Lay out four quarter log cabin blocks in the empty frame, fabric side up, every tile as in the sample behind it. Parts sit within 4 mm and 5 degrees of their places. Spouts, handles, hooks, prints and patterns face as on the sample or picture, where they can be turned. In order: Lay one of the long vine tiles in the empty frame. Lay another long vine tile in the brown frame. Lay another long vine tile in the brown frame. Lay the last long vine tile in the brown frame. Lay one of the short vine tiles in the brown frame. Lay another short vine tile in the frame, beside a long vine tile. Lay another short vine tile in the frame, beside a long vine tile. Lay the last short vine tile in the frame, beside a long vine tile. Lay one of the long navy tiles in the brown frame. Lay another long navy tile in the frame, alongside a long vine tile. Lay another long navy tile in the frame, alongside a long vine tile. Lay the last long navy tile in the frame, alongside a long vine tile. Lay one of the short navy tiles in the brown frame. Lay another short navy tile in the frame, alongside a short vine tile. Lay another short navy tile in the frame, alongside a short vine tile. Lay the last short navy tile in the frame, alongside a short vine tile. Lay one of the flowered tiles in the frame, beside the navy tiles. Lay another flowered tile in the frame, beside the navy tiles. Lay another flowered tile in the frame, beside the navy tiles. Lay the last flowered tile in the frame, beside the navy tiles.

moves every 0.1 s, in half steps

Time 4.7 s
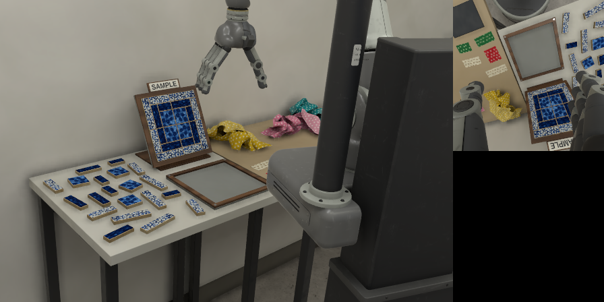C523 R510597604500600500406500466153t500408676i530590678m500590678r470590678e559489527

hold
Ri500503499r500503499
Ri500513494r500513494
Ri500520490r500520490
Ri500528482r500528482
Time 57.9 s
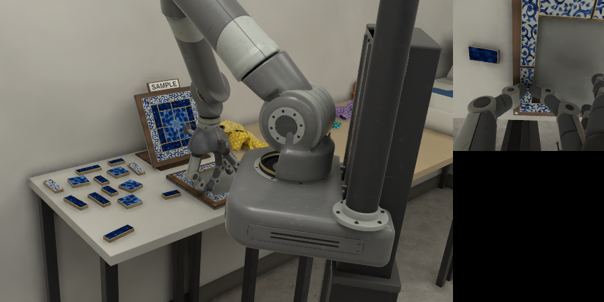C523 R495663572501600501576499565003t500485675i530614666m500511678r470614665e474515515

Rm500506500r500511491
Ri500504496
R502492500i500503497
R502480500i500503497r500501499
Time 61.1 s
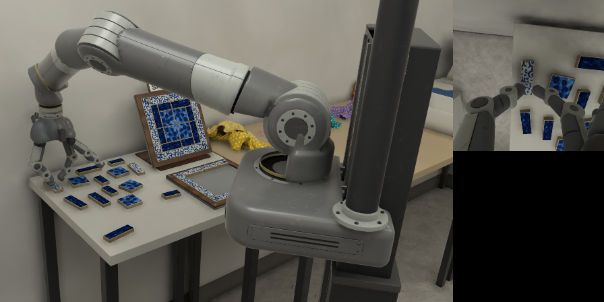C523 R390662571499600500573500568013t500481676i530625657m500517678r470625657e446554499

R500516500
hold
R500502500
hold
R500500498
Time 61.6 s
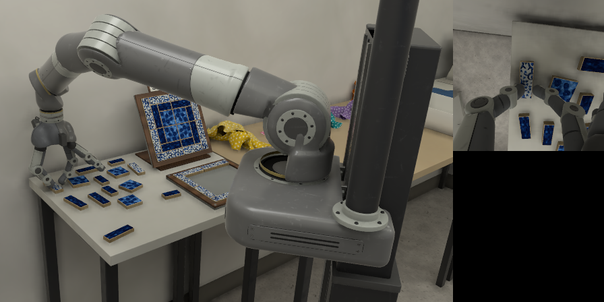C523 R390664571499600500572500569013t500481676i530625657m500517678r470625657e446555500

hold
hold
Rt500503500m500497500
Rt500504500m500496500
Rt500504500m500496500
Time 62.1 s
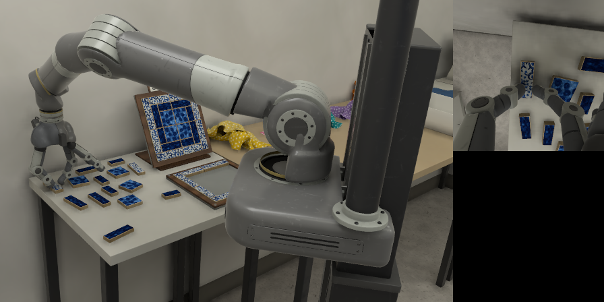C523 R390664571499600500572500569011t500482676i530625657m500516678r470625657e446555500

Rt500504500m500496500
Rt500504500m500496500
Rt500504500m500496500
Rt500504500m500495500
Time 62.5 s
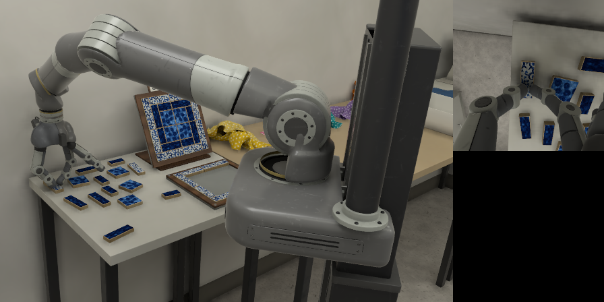C523 R390664571499600500572500569002t500487676i530625657m500512679r470625657e446555500

Rt500502499i500498502m500496498r500498501
R500498500t500503498i500494505m500494497r500493506
R500488500i500493506r500493506
R504476500i500492506r500494505
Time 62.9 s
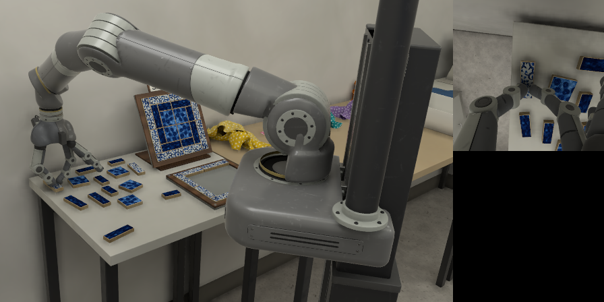C523 R390662571499600500572500569002t500486676i530619661m500511678r470619662e446554499

R518470501i500492506r500492506e503476488
R538472504i500492506r500492506
R575480511500502500500i500493505r500492505
R607488515i500493504r500493504
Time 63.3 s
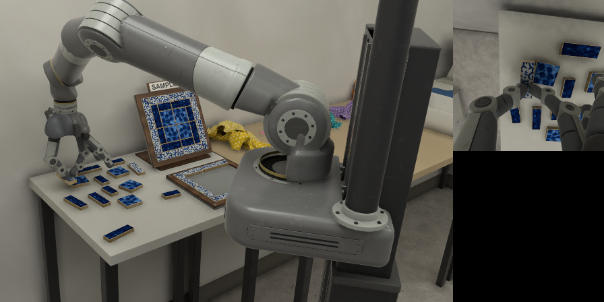C523 R403657573499600500573501568002t500486676i530610668m500511678r470610668e448546497

R623494517
R625498517
R627500520500502498500
R627498524e525462521
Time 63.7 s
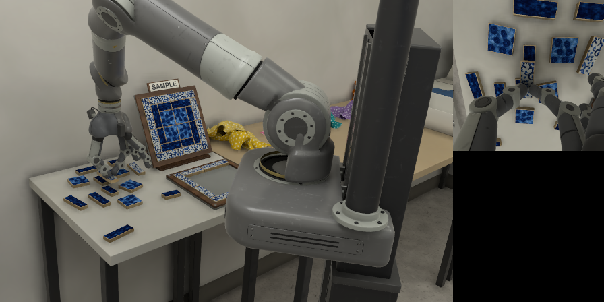C523 R431657577499600500574501568002t500486676i530606670m500511678r470607670e454532498

R625498527498502498500
R625500529
R624500533500502498500
R624500537
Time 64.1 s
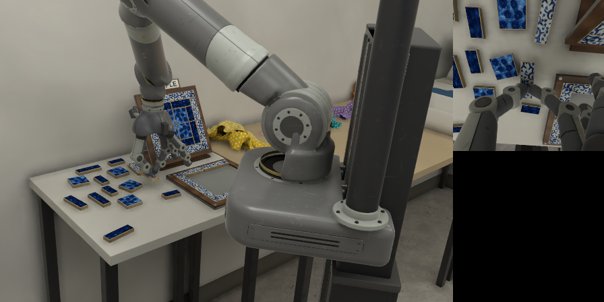C523 R456657583499600500574501567002t500486676i530606670m500511678r470607670e462525507

R620500541500502498500
R618500547
R618500551500502498500
R616500553
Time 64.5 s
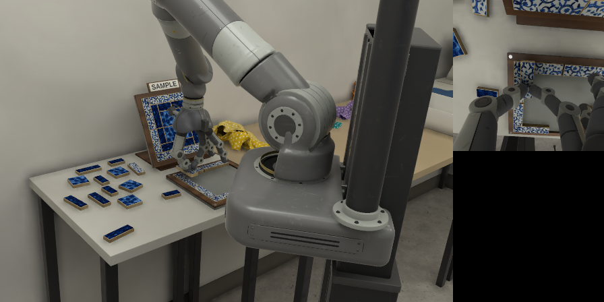C523 R486657595500600500575501566002t500486676i530606670m500511678r470607670e471522520

R613500557500502500500e543510564
R611500561
R605500561502502498500
R597500556
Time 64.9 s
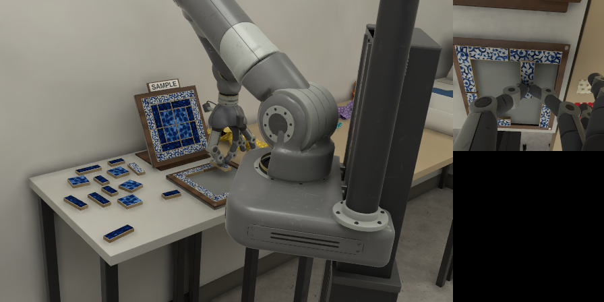C523 R510657608500600500576500565002t500486676i530606670m500511678r470607670e481525535

R570500539
R541500524500502500500
R517500511
hold
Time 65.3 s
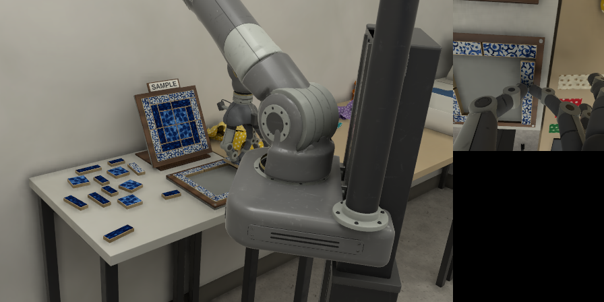C523 R518657613500600500576501565002t500486676i530606670m500511678r470607670e487527542

hold
hold
R498506500502500498500
R498512500
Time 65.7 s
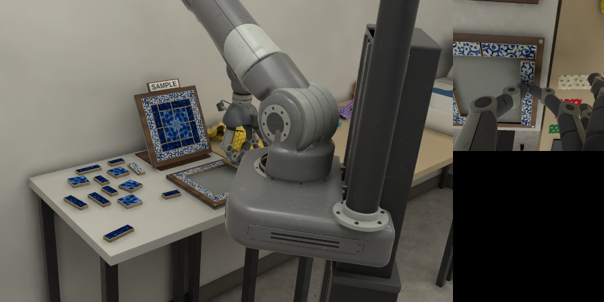C523 R518658613501600500576499565002t500486676i530606670m500511678r470607670e487527542

R498516500
R500520500
R502518500
R502512502
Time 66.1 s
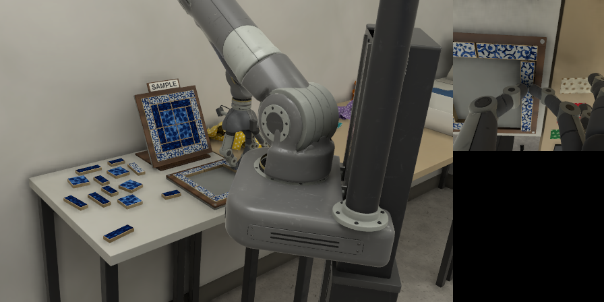C523 R518662613501600500576499565002t500486676i530606670m500511678r470607670e486530543

R500506504
R500502506
hold
R500500502
hold
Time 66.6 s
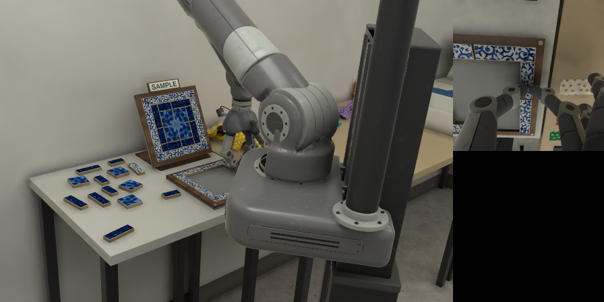C523 R518663614501600500576499565002t500486676i530606670m500511678r470607670e487531544

hold
Rt500503499i500502500m500496498r500501500
Rt500500499i500508496m500500499r500508495
Rt500496500i500513491m500504500r500515490
Rt500495500i500513490m500506500r500516488
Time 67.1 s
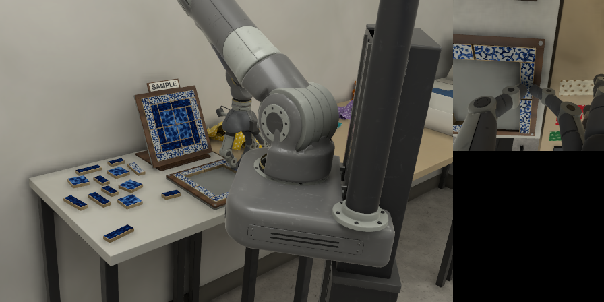C523 R518663614501600501576499565005t500485675i530616664m500513678r470617663e487531544

Ri500510492
Ri500507494
hold
hold
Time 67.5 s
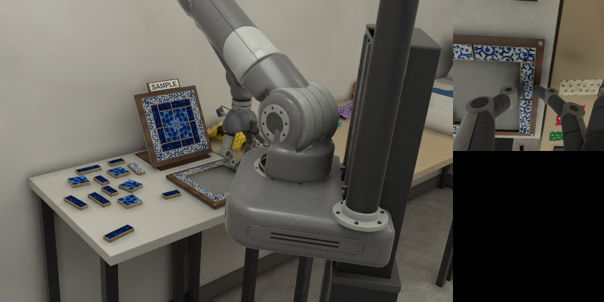C523 R518663614501600501576499565013t500481676i530623659m500517678r470625657e487531544

R502492500i500502498
R500478500
R500476500
hold
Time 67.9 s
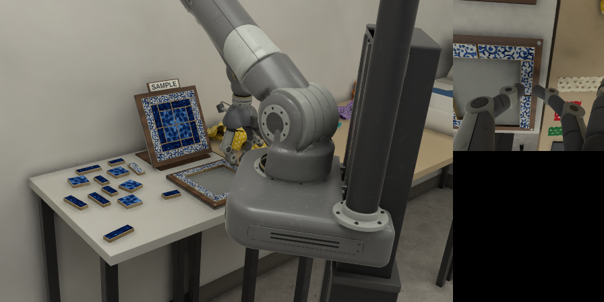C523 R518659614501600501576499565013t500481676i530622659m500517678r470625657e487528543

R500498500
hold
hold
R484498497t500491500m500508500
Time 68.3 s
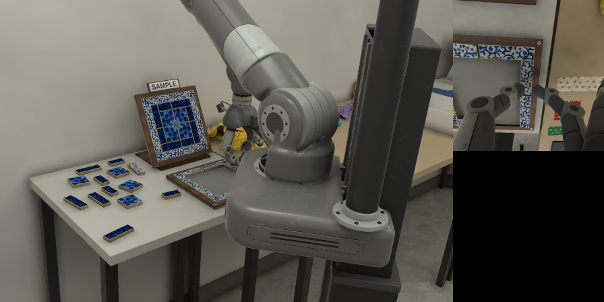C523 R518659614501600501576499564013t500481676i530622659m500517678r470625657e487528543

R462498494t500483500m500517500
R429500483t500475500m500524500
R403500472t500472500m500527500
R390498463502512500500t500471500m500528500
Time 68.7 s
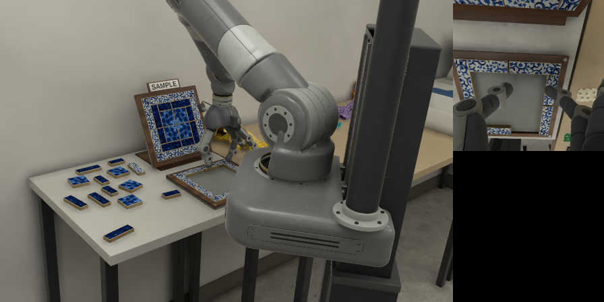C523 R504659611501600501576499564056t500460676i530622659m500539678r470625657e480528536

R390498459502528502500t500476500m500522500
R400498460506546504500m500514500e435510431
R410498464508564504500
R417500470510572504500
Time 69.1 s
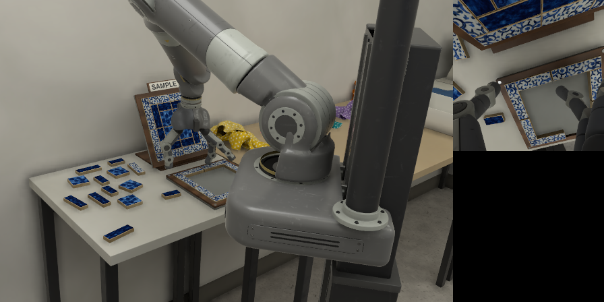C523 R479658601500600506596498527100t500437676i530622659m500561678r470625657e465530521

R425500477512572503500
R429500485510570502500
R430500491510572500500
R430500501510570498500
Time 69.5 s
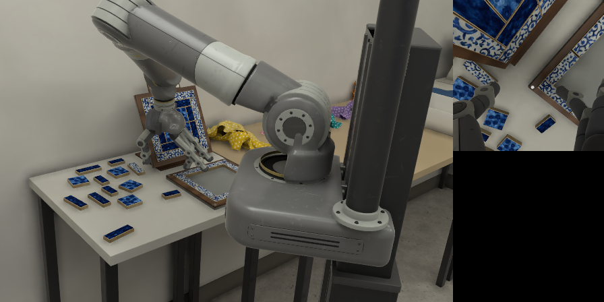C523 R463658598505599513596499472101t500436676i530623659m500561678r470625657e452540505

R430500511510568496500
R425500525508566496500
R423500535508560496500
R441502533506544496500
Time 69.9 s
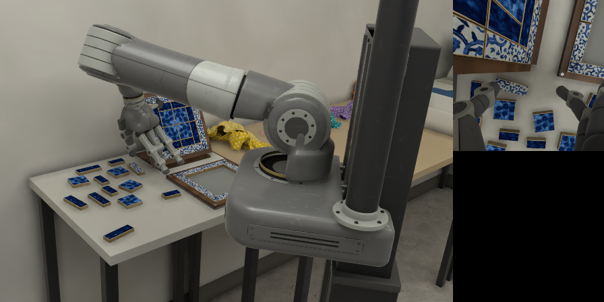C523 R446658604516598514572498430102t500436676i530623659m500561678r470625657e445558500

R463502522504524498500
R483500513502510500500
hold
hold
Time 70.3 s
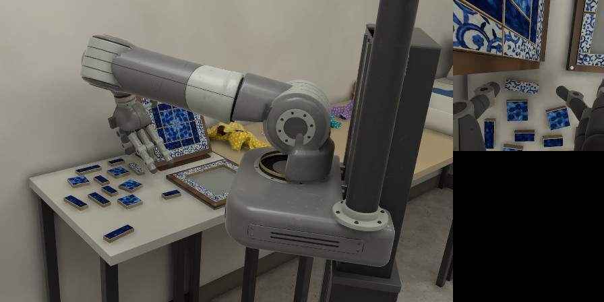C523 R443658606518597514566498425102t500436676i530623659m500561678r470625657e445564503

hold
R502512500502500500500
R500528498
R500532498
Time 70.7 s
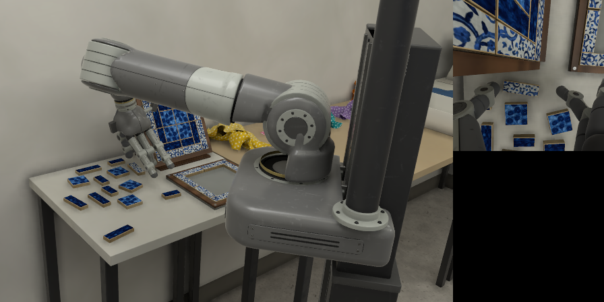C523 R443661606518597514566499425102t500436676i530623659m500561678r470625657e445565503

R500524500
R500516500
R500510498
R504504496
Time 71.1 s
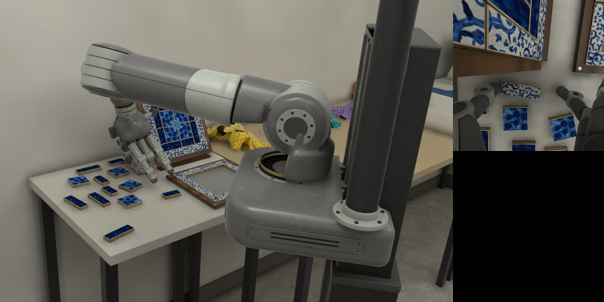C523 R443665606518597514566499425102t500436676i530623659m500561678r470625657e444568503

R508502490
R513500479
R521498471e493494468
R523498467
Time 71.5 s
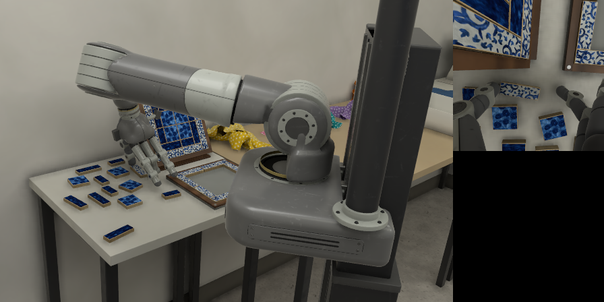C523 R447665601518597515566499425102t500436676i530623659m500561678r470625657e443567499

R523500467
R517500475
R509500486
R506496494
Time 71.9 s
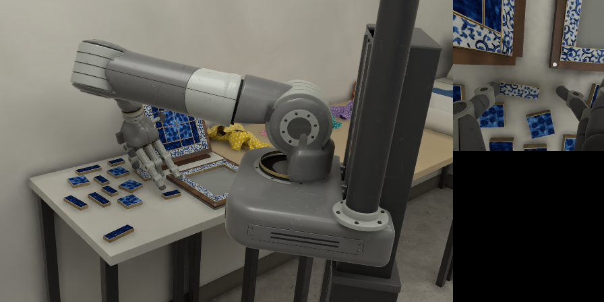C523 R450665596518597515566499425102t500436676i530623659m500561678r470625657e443564493

R502490498
R500478500
R500472500
R500482500
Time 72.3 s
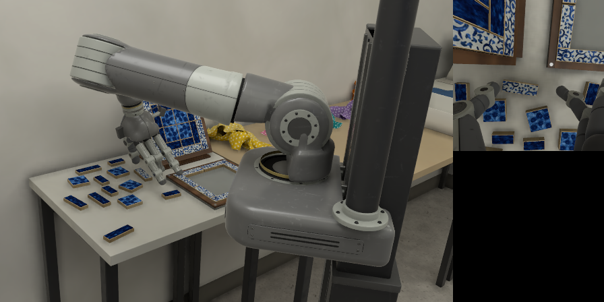C523 R450661596518597515566499425102t500436676i530623659m500561678r470625657e443562493

R500494500
hold
hold
R497496484t500506500i500502498m500496500
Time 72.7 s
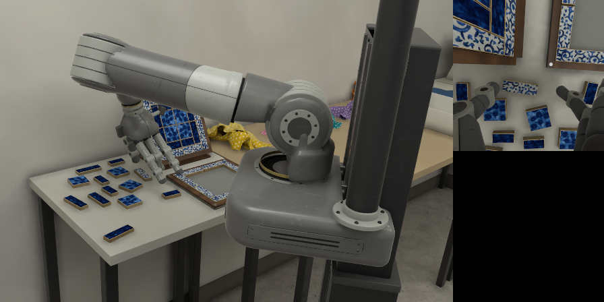C523 R450660596518597514566499425102t500436676i530623659m500561678r470625657e443561493

R495494466500496500500t500514500m500489500
R492494448500482500500m500489500
R491494440500466500500t500509500m500489500
R494494450498446502500m500488500
